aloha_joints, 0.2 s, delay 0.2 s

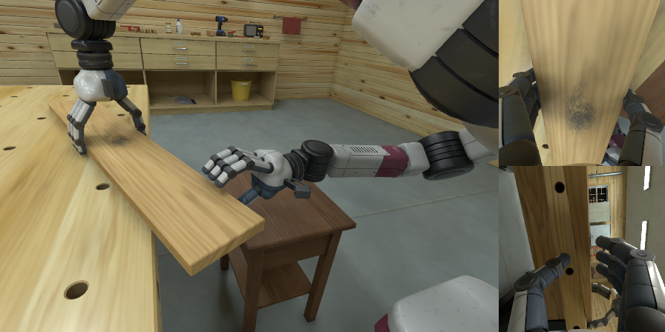R joints 79 -11 98 76 -57 -22 -83, 431 394 737, -25 97 1, 0 -1 100, 36, tips 0 -26 145, 23 28 147, 0 28 147, -23 28 147. L joints 159 21 -34 65 22 -58 66, 686 579 747, -1 0 -100, 40 -92 0, 114, tips 0 67 146, 23 -65 147, 0 -65 147, -23 -64 147. Torso joints 14. Camera 81 480 979, 82 -32 -47, -34 -94 6
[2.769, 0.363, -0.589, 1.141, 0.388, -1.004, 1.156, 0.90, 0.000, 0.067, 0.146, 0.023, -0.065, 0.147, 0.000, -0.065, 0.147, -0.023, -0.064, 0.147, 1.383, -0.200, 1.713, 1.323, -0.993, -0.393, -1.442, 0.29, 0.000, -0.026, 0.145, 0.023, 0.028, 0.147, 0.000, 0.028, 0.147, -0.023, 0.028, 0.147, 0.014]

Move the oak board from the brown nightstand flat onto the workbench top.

[2.761, 0.444, -0.560, 1.064, 0.327, -1.028, 0.962, 0.78, 0.000, 0.028, 0.147, 0.023, -0.042, 0.150, 0.000, -0.042, 0.150, -0.023, -0.042, 0.150, 1.396, -0.111, 1.711, 1.416, -0.982, -0.390, -1.427, 0.95, 0.000, -0.074, 0.145, 0.023, 0.068, 0.147, 0.000, 0.072, 0.147, -0.023, 0.074, 0.146, 0.014]
